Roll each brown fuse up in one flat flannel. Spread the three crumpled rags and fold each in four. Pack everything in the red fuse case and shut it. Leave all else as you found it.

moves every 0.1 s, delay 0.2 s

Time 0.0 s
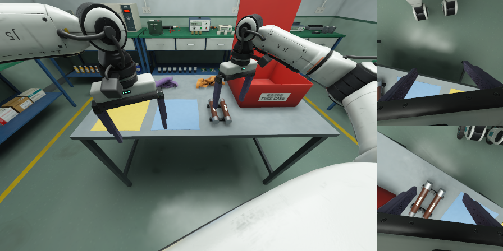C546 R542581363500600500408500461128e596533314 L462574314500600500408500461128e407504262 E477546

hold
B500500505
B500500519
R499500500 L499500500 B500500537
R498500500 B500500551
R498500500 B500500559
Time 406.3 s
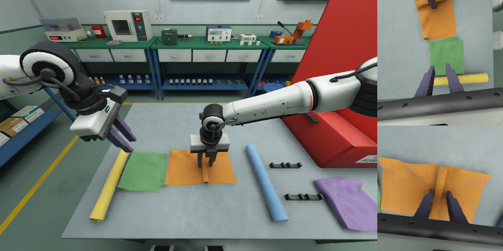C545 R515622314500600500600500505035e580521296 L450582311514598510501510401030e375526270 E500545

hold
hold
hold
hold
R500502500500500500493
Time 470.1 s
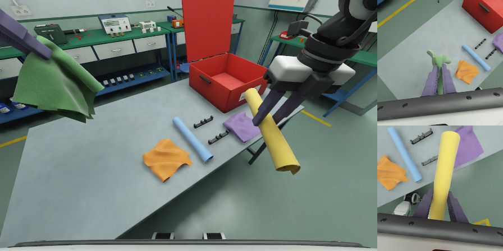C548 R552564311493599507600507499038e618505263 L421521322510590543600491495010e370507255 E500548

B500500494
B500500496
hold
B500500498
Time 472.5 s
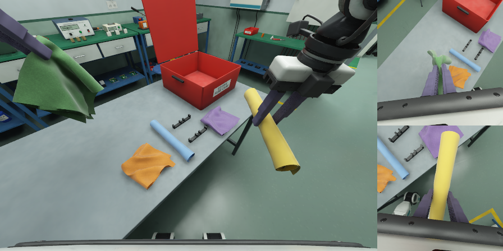C548 R552564311493599507600507499038e618505264 L421521322510590543600491495010e370507254 E500548

B500500492
B500500490
B500500489
B500500487
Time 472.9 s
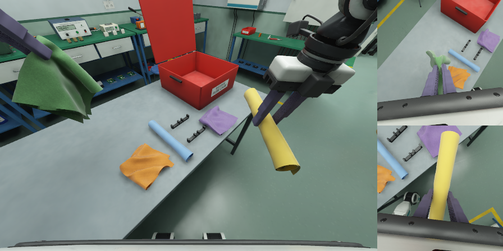C548 R552564311493599507600507499038e618505264 L421521322510590543599491495010e370507254 E500548

B500500485
B500500484
B500500484
B500500484
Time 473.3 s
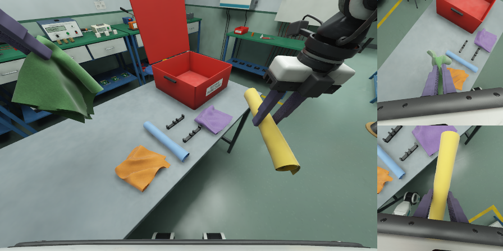C548 R552564311493599507600507499038e618505264 L421521322510590543599491495010e370507254 E500548

B500500484
B500500485
B500500486
B500500487
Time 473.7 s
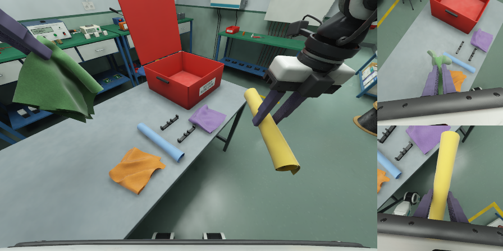C548 R552564311493599507600507499038e618505264 L421521322510590543600491495010e370507254 E500548

B500500489
B500500492
B500500495
hold
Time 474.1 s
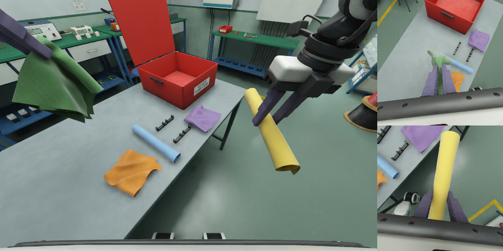C548 R552564311493599507600507499038e618505264 L421521322510590543600491495010e370507254 E500548

B500500499
B500500498
B500500496
B500500494
